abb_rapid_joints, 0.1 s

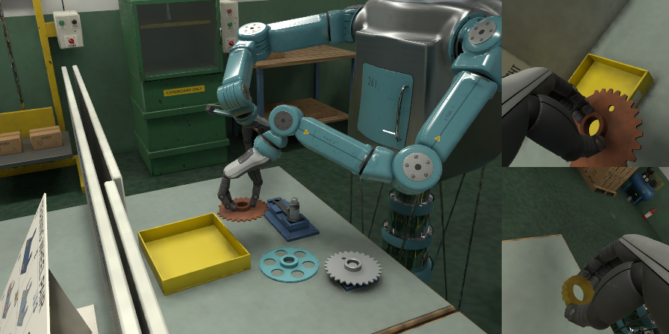R joints 88 29 -106 88 104 -103 -149, 393 -209 129, -1 0 -100, -88 -48 1, 35, tips 14 22 124, 21 73 125, 4 71 125. L joints 43 10 -44 92 16 -81 30, 541 46 121, -1 0 -100, -96 26 1, 30, tips 15 -24 124, 21 -69 126, 4 -68 125. Torso joints 358. Base. Camera 880 951 624, -34 -85 -39, -92 39 -3
T_ROB_R: MoveAbsJ [88.3,28.6,-105.8,87.9,104.0,-102.9,-148.6], vmax, fine, tool0;
T_ROB_R: g_MoveTo 35.0;
T_ROB_R: Set_thumb [13.8,22.0,124.2];
T_ROB_R: Set_index [20.6,73.0,125.3];
T_ROB_R: Set_middle [4.0,71.0,124.7];
T_ROB_L: MoveAbsJ [43.5,10.3,-43.9,91.7,16.1,-80.5,30.4], vmax, fine, tool0;
T_ROB_L: g_MoveTo 29.7;
T_ROB_L: Set_thumb [14.7,-23.9,124.3];
T_ROB_L: Set_index [20.7,-68.9,125.5];
T_ROB_L: Set_middle [3.7,-68.3,124.9];
Set_torso [358.2];
Set_base [0.0,0.0,0.0];

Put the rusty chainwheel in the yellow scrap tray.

T_ROB_R: g_MoveTo 20.0;
T_ROB_R: Set_thumb [15.5,41.0,119.3];
T_ROB_R: Set_index [20.4,59.5,122.3];
T_ROB_R: Set_middle [4.7,65.2,123.3];
T_ROB_L: MoveAbsJ [49.7,7.3,-42.3,76.1,18.7,-72.4,25.0], vmax, fine, tool0;
T_ROB_L: g_MoveTo 15.0;
T_ROB_L: Set_thumb [17.4,-49.8,115.7];
T_ROB_L: Set_index [20.2,-51.7,120.5];
T_ROB_L: Set_middle [4.2,-60.7,122.2];
Set_base [0.1,0.0,0.0];
